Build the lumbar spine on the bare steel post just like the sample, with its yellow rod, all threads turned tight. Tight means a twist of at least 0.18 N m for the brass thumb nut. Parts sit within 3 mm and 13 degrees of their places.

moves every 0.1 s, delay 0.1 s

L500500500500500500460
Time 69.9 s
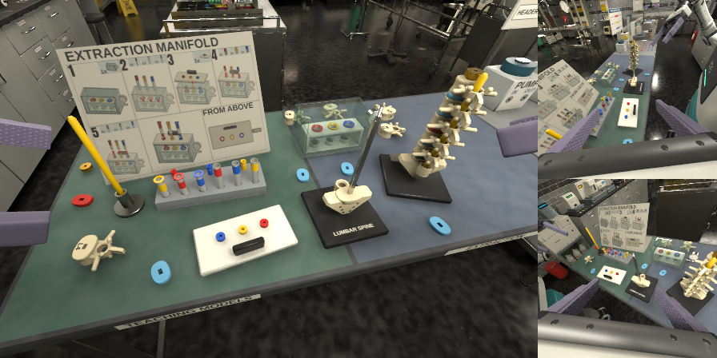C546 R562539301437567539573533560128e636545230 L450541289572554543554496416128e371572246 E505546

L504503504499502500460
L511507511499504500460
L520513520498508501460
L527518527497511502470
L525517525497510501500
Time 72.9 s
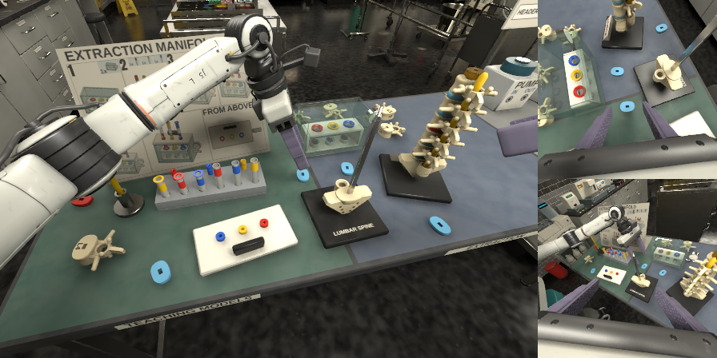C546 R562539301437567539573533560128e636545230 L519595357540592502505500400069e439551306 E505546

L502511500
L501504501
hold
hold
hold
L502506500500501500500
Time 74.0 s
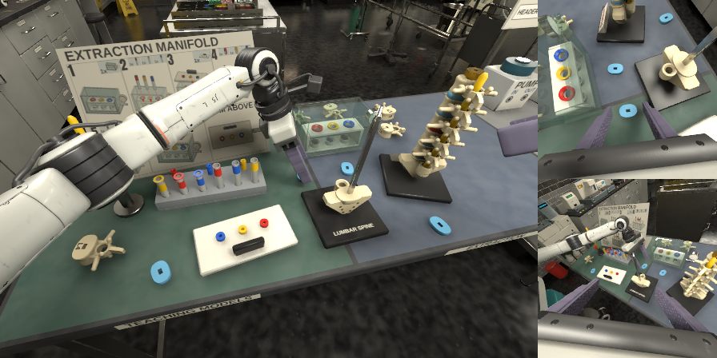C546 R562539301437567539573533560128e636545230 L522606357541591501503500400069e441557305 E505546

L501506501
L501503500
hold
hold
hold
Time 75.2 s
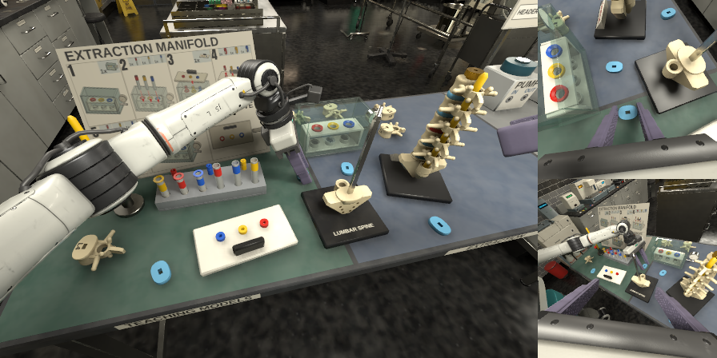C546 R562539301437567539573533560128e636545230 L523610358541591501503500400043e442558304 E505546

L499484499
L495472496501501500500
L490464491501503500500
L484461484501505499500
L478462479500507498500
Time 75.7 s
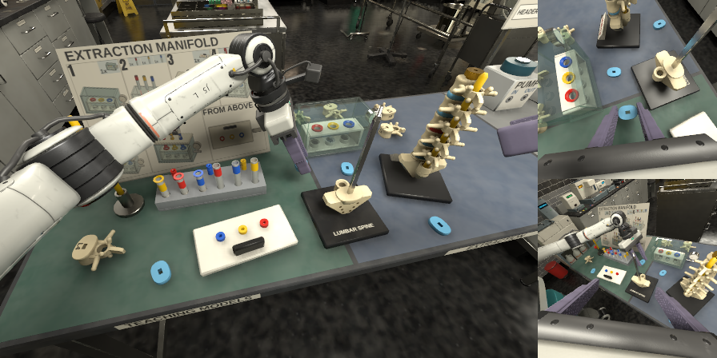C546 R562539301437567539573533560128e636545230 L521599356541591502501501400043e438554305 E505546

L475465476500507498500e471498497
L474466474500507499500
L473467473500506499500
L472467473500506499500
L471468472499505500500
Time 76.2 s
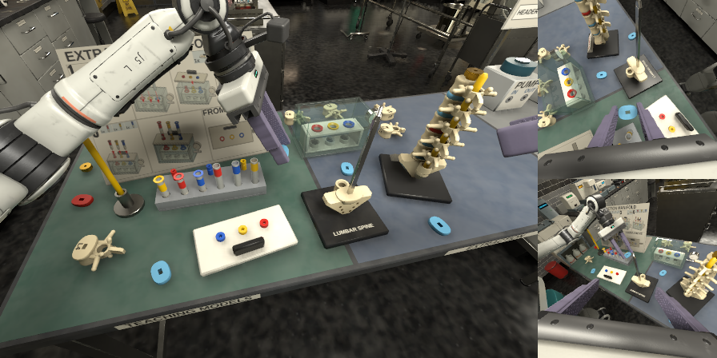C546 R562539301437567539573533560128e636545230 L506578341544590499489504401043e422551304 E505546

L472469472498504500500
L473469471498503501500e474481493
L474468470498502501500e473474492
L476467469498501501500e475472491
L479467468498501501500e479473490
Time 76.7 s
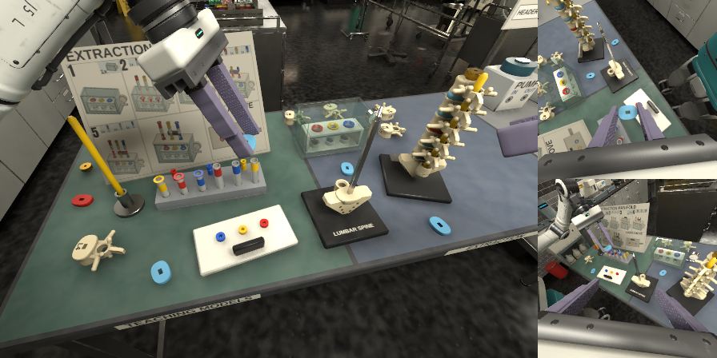C546 R562539301437567539573533560128e636545230 L492562327544590495484503401043e407543300 E505546

L481466468498501501500e481471489
L484466467498500502500e484471489
L487468468e486471488
L489472472499500501500e490477490
L492479479499500501500e496484494
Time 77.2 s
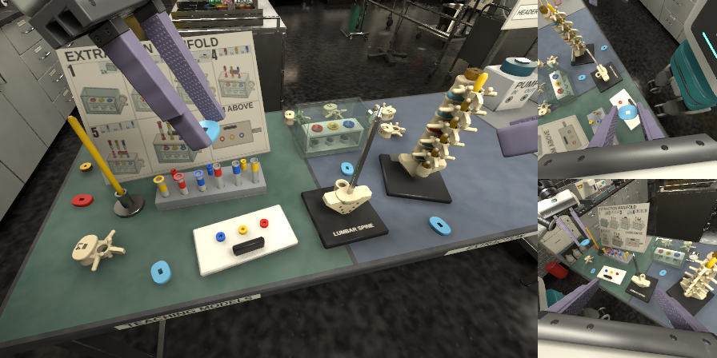C546 R562539301437567539573533560128e636545230 L482542308541591494484501401043e397527294 E505546

L495486486
L498492492
hold
hold
hold
B500500496
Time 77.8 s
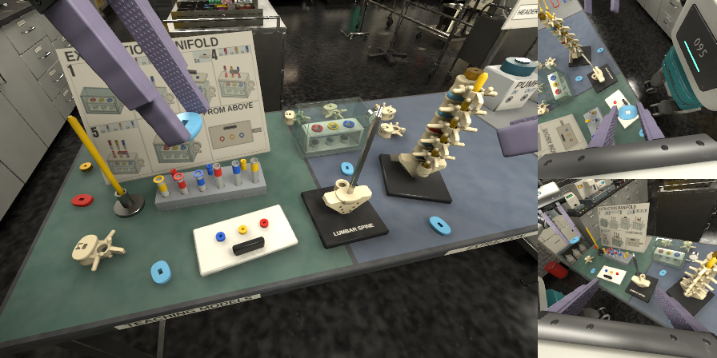C546 R562539301437567539573533560128e636545230 L480537302541591493484500401043e396522292 E505546

B498500485
B496500469
R501500499 B495500454
R502500499 B494500442
L501500500 B493501435
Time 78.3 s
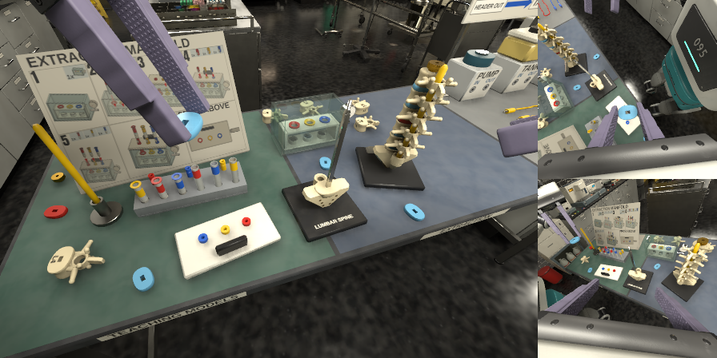C546 R562539301437567539573533560128e636545230 L480537302541591493483500401043e396522292 E505546

B492501433
B493500435
R500500499 L500500500 B494500440
B495500450
R499500500 B496500464
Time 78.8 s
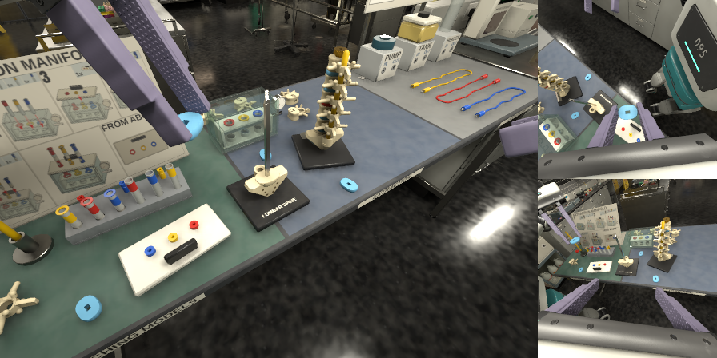C546 R562539301437567539573533560128e636545232 L480537302541591493483500401043e394522290 E505546

B498500480
L499500500 B501500491
R499501502 B508500487
R499501501 B516500472
B525499455
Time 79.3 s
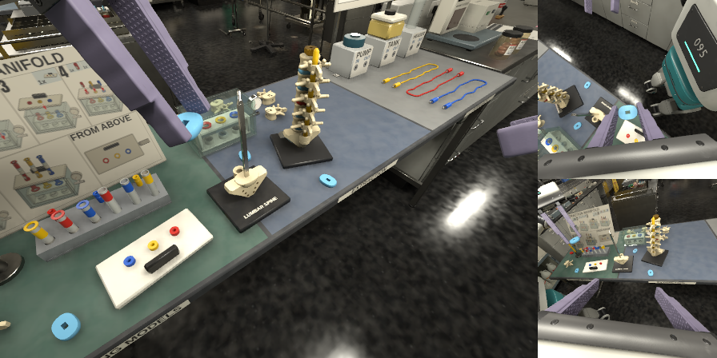C546 R562539301437567539573533560128e636545230 L480537302541591493484500401043e395522290 E505546

R502500501 B532498443
B536498435
B537498432
B535498435
B532498441
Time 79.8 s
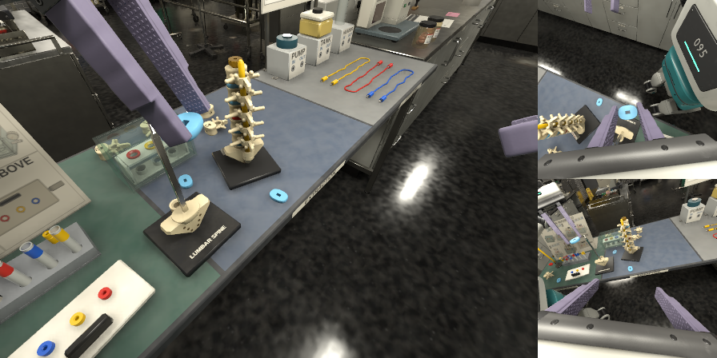C546 R562539301437567539573533560128e636545231 L480537302541591493483500401043e394522287 E505546

B526499451
B519499465
B510500482
hold
R498500499
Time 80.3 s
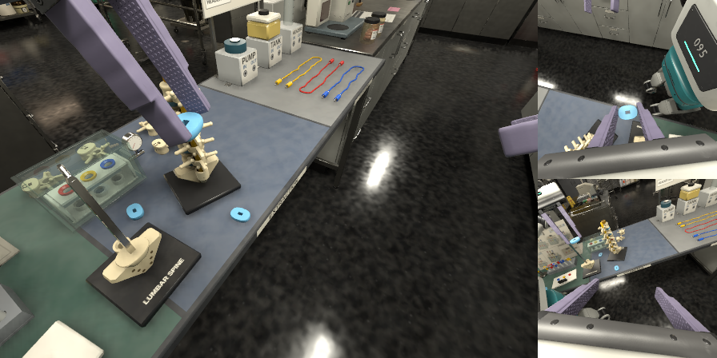C546 R562539301437567539573534560128e636545229 L480537302540591493483499401043e396522292 E505546

hold
hold
R501500501 L500500501
L499500500
hold
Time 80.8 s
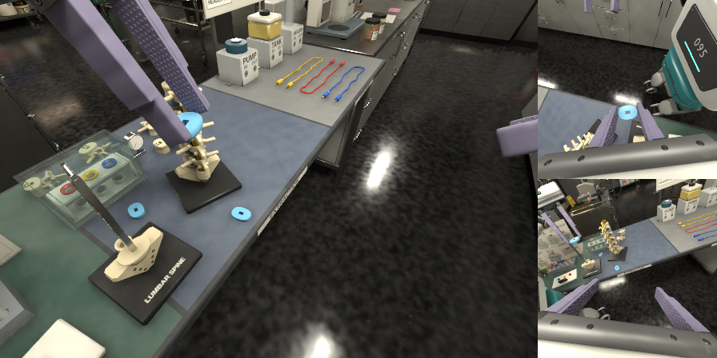C546 R562539301437567539573533560128e636545230 L480537302541591493484500401043e396522292 E505546

hold
hold
L489500499500503500500e490500493
L476499498501507500500e481498485
L461499496501511500500e475499479
L451498493500514502500e474498476
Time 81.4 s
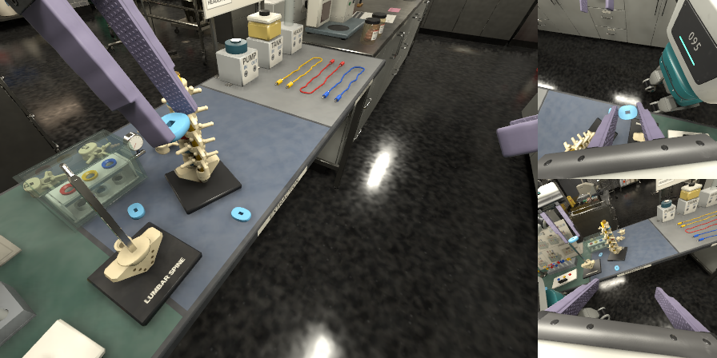C546 R562539301437567539573533560128e636545230 L475537302541591492479501402043e391522289 E505546

L448498491500516504500e476493474
L450498489500517504500e479493474
L462501490499513501500e483500479
L476506493499507498500
L488512497499503498500
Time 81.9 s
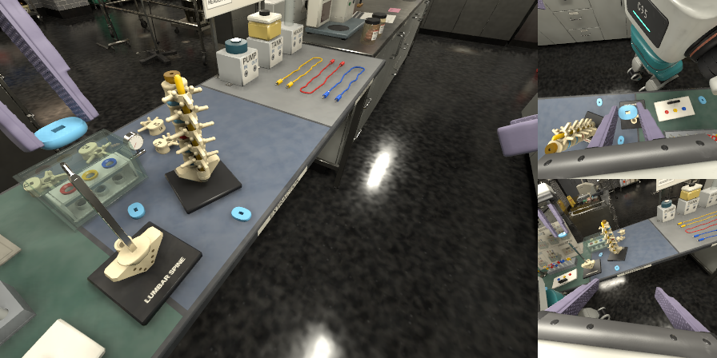C546 R562539301437567539573533560128e636545230 L450536297534592482453500412043e379521275 E505546

L497515499
L501512500
L501506500
hold
hold
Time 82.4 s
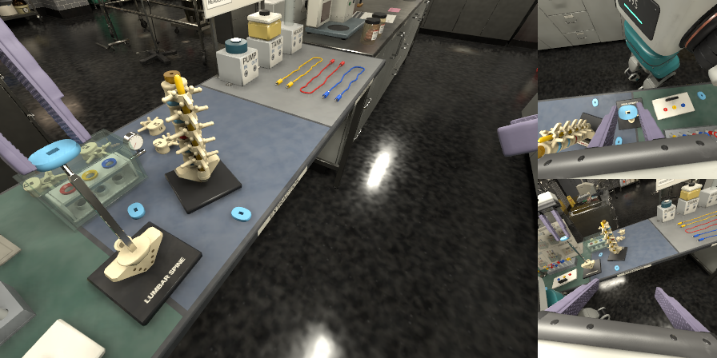C546 R562539301437567539573533560128e636545230 L447542296535591480451500413043e375525272 E505546

hold
L499502501500499500500
L499505501500498499500
L499505500
L499504500
L499502501
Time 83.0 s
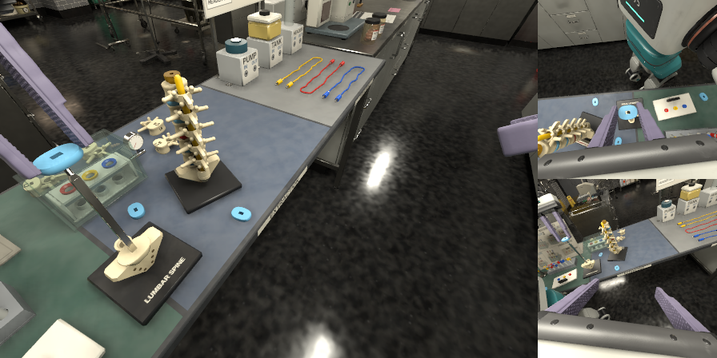C546 R562539301437567539573533560128e636545230 L446543296537591480452500412043e374526271 E505546

L499501501
L498501501
L497501502500500501500
L498501501
L500501500
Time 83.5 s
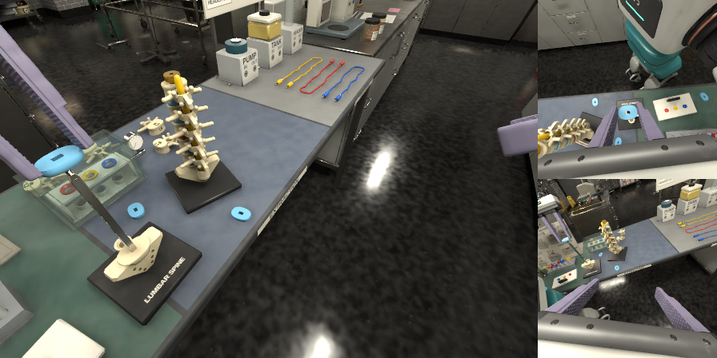C546 R562539301437567539573533560128e636545230 L446544297537591480452500412043e374526270 E505546

L501501499
L502501499
L503500498
L503500499
L501500499
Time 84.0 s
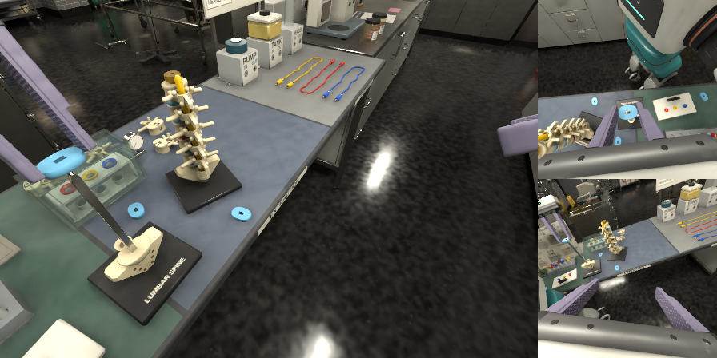C546 R562539301437567539573533560128e636545230 L447544296536591481452500412043e375526271 E505546

L499501500
L498501501
L497501502
hold
L498501502
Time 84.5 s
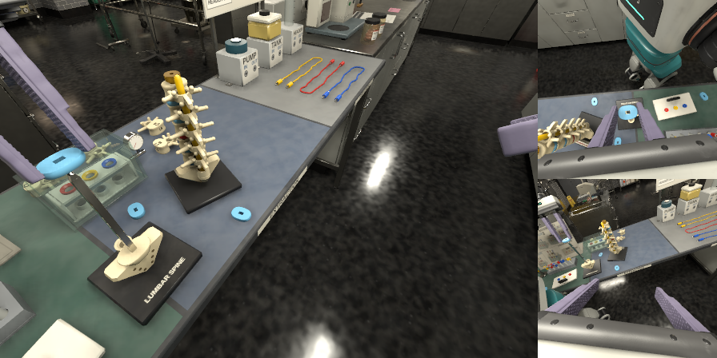C546 R562539301437567539573533560128e636545230 L446545296536591480452500412043e374526270 E505546

hold
hold
L499504501498500497500
L500507500497499494500
L500509500498497496500
L500509500499495499500
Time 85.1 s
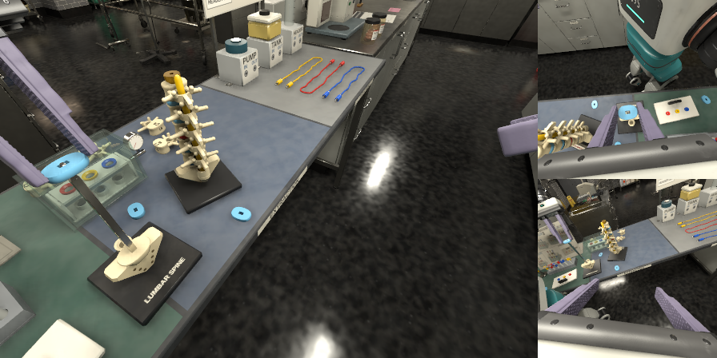C546 R562539301437567539573533560128e636545230 L446546296541588477453500412043e373528269 E505546

L500507500
L500505500
L500503500501505500500
L501502499501510500500
L501502500500505500500
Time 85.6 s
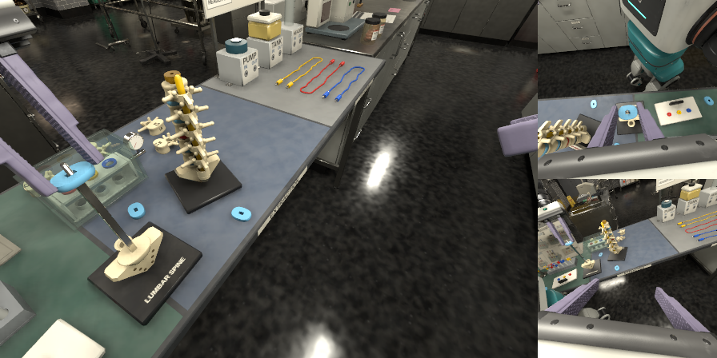C546 R562539301437567539573533560128e636545230 L446550296542588478454500411043e372530267 E505546

L500502500499498500500
L500502500500496500500
hold
hold
hold
L501513500502500503500
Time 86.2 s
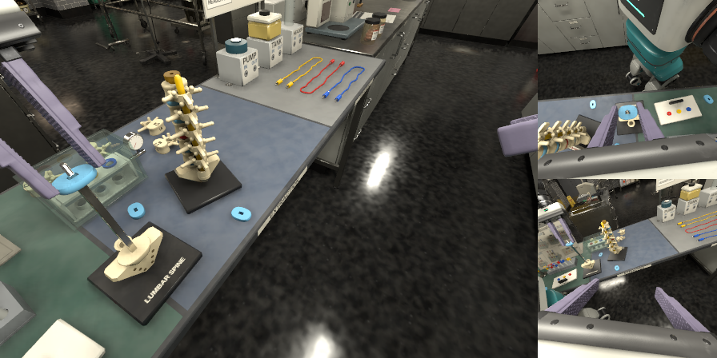C546 R562539301437567539573533560128e636545230 L446551296542588477452500412043e372530267 E505546

L501529500503500506500
L500542500502500505500e494506490
L500549500
L500549500
L500546500
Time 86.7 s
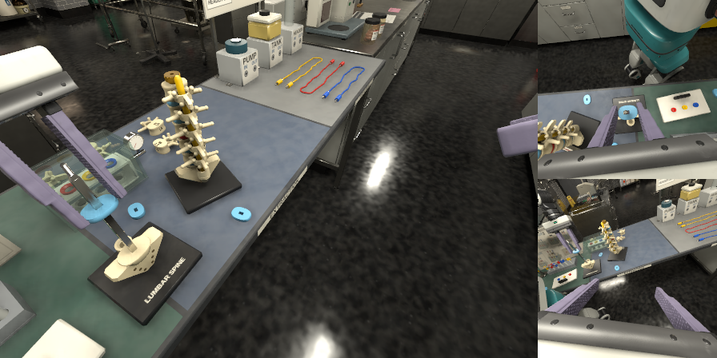C546 R562539301437567539573533560128e636545230 L446567296536591480452500412043e369533264 E505546

L500543500
L500540500
L500529500
L500516500
L500508500
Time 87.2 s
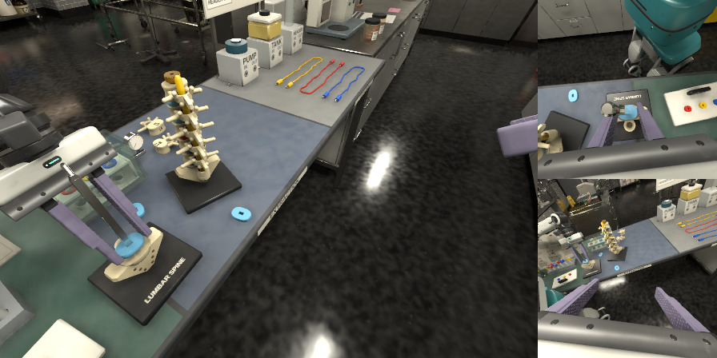C546 R562539301437567539573533560128e636545230 L447590296536591479452499412043e368539259 E505546

hold
L500502500
L500502500500500500500
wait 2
R500500500500500500460 L500501500500500500524
R500500500500500500460
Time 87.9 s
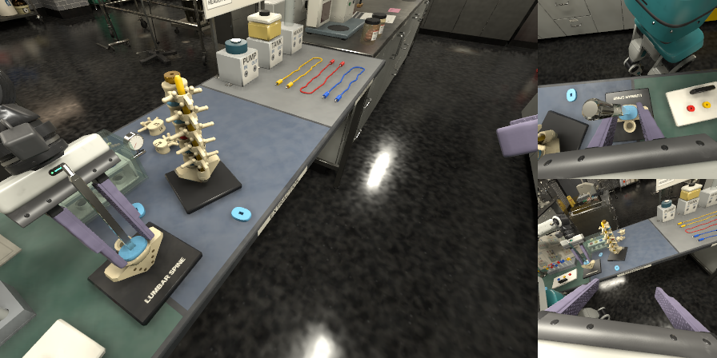C546 R562539301437567539573533560128e636545230 L446591296536591480452500412043e367539259 E505546

R500500500500500500460
L500501500
hold
R500500500500500500468
hold
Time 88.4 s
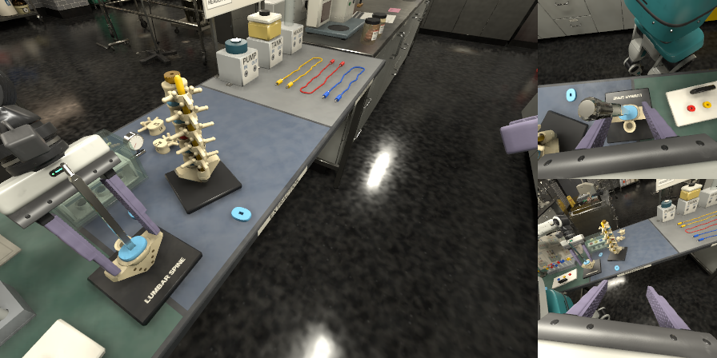C546 R562539301437567539573533560083e636545229 L446592296536591480452500412067e367539259 E505546

hold
R504502505 L498494502
R510505513 L494483504
R519509523501501499500 L491469505500499499500
R528512532501502499500 L490456506499498498500
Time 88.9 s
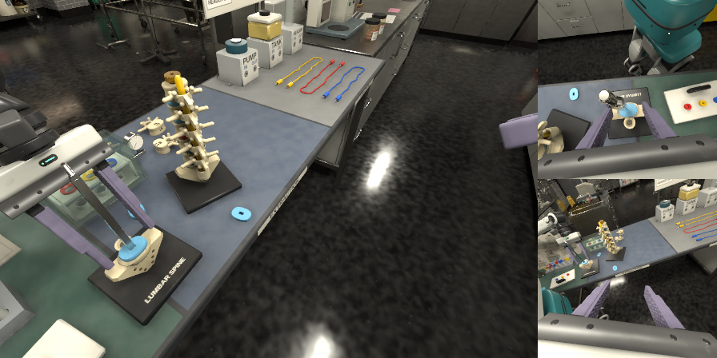C546 R565540305437567540573533560078e636546230 L445587297537591480453500412067e367539259 E505546

R533514537501503498500 L496449503499496497500
R534515540502503498500 L505447499499493494500
R534515540502504497500 L514448494499491492500e500489498
R534514539502504497500 L521449492498489491500e500488499
R535514540502505496500 L525450492498487491500
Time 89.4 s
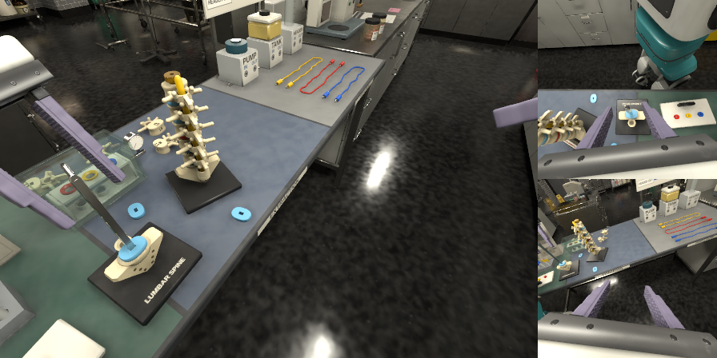C546 R583548326442568544577529557078e634551238 L447559297548586485464503407067e367534259 E505546

R536515540502506495500 L526451494498486491500
R536514540503507495500 L526451497498486491500
R536514540504508494500 L525450500497485491500
R537514540504509493500 L524449502497485492500
R538515540504509493500 L524450503497485493500
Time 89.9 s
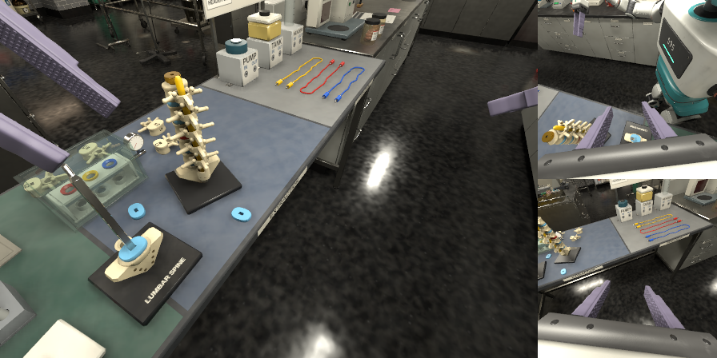C546 R602557347453570553585520549078e630553249 L461531295564577497492503400067e370528263 E505546

R538515540505510493500 L522453503498485493500e510479510
R538515540505511493500 L519459502499486493500e508481505
R535513537505510493500 L514468501500490495500e507485504
R531512532505509493500 L509479501500494497500
R525509525504508494500 L505489501500496498500
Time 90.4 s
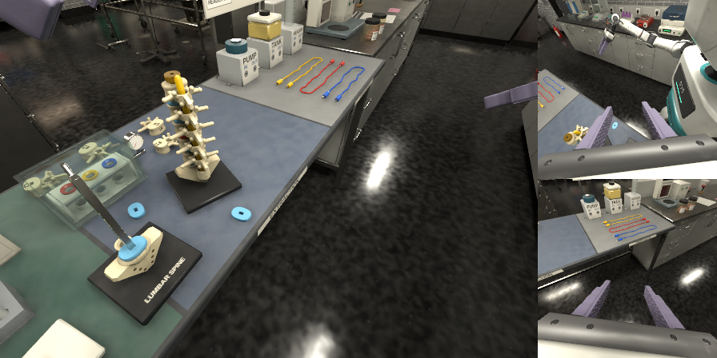C546 R622565368471571565594506535078e625552259 L471509296570570511515500401067e375517268 E505546

R516505517503506496500
R509502509 L500499500500500499500
hold
L500500500
hold
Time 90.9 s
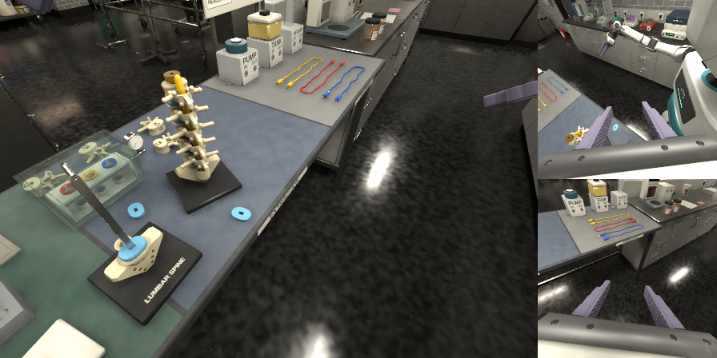C546 R628567374479570569596500529078e622552262 L471507296571569513518500402067e376515269 E505546

hold
B500500502
B500500508
B500500517
B500500527
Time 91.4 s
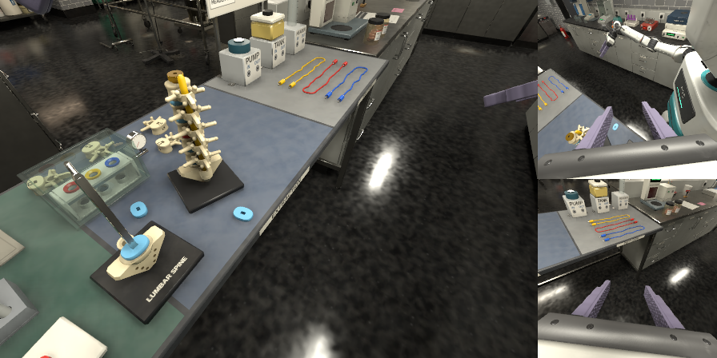C546 R628567374479570569596500528078e622552262 L471507296571569513517500402067e376515269 E505546

R499500501 L499500500 B500500536
R499500502 B500500543
L499500500 B500500550
R499499500 B500500558
R499499500 B500500564
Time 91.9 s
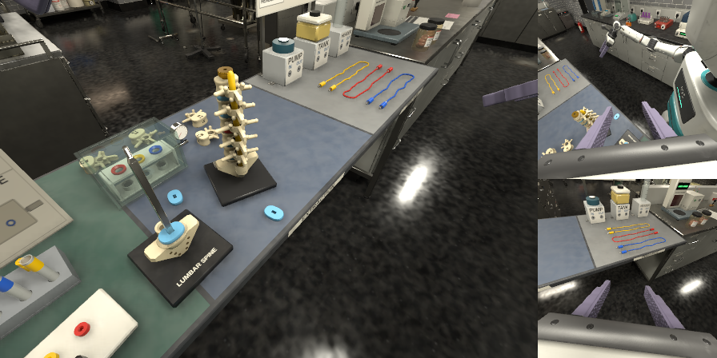C546 R628567374479570569596500529078e623552260 L471507296571569513518500402067e377516271 E505546

B500500569
B500500573
R500500500 B500500576
L499500499 B500500579
B500500580
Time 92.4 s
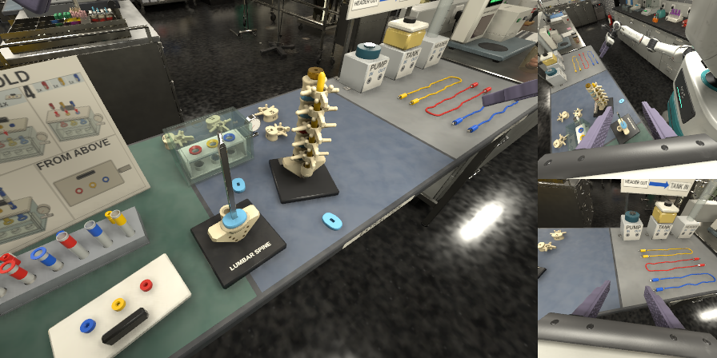C546 R628567375479570569596500529078e624551259 L471507296571569513518500402067e378516272 E505546

R499500500 B500500580
B500500579
B500500577
B500500574
B500500571
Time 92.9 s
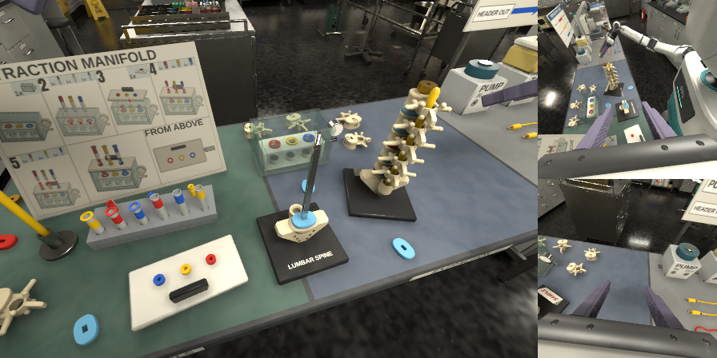C546 R627567375479570569596500529078e624552259 L471507296571569513518500402067e377516272 E505546

L501500500 B500500566
R501499500 B500500560
B500500553
R501500499 B500500546
B500500538
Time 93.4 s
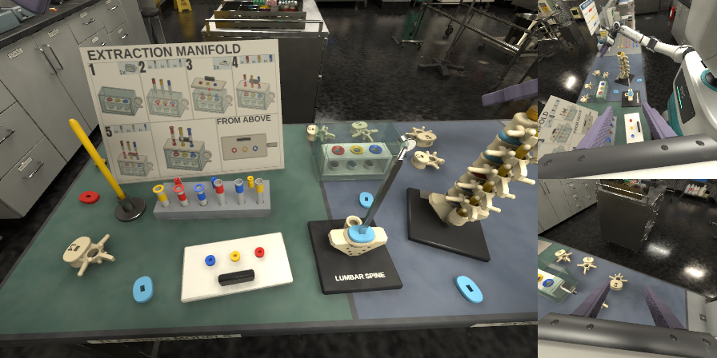C546 R627567375479570569596500529078e622551263 L471507296571569513518500402067e376516268 E505546

R501500499 B500500529
B500500521
R502500499 L501500500 B500500512
hold
hold
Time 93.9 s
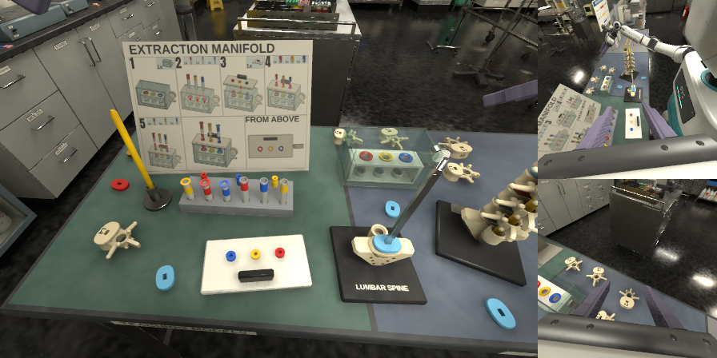C546 R628567374480570569596500528078e623552262 L471507296571569513517500402067e376516269 E505546

hold
hold
L500500501
hold
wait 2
R503510497501501500500
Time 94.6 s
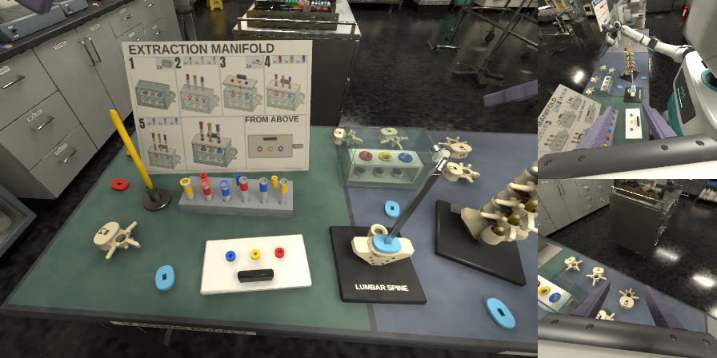C546 R628567374479570569596500528078e622552262 L471507296571569513517500402067e376516269 E505546

R507522494502502499500
R509536493501501500500
R508545495
R503546501499499500500
R500541507
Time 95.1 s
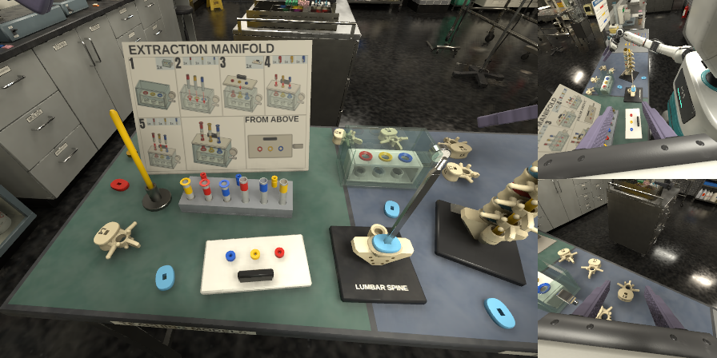C546 R631579372481569570596500527078e625558256 L471507296571569513517500402067e376516269 E505546

R497531509
R497521507
R499511504
R500505502
hold
